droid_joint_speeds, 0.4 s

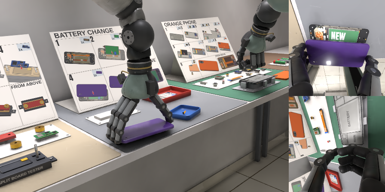R joints 77 63 -98 123 -60 -43 -40, 517 -290 93, 50 -6 -86, -87 -1 -50, 0, tips 0 0 145, 23 11 108, 0 11 108, -23 11 108. L joints 90 56 -124 129 -61 -22 -112, 348 263 30, 2 0 -100, 3 -100 0, 126, tips 0 85 139, 23 -84 141, 0 -84 141, -23 -84 141. Torso joints 792. Camera -276 615 318, 83 -48 -27, -51 -86 -6

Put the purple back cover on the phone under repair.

[0.00, 0.00, 0.00, 0.00, 0.00, 0.00, 0.00, 1.00, 0.000, 0.000, 0.000, 0.000, 0.000, 0.000, 0.000, 0.000, 0.000, 0.000, 0.000, 0.000, -0.03, -0.01, 0.05, -0.17, 0.10, 0.04, -0.17, 0.00, 0.000, 0.000, 0.000, 0.000, 0.000, 0.000, 0.000, 0.000, 0.000, 0.000, 0.000, 0.000, 0.000]
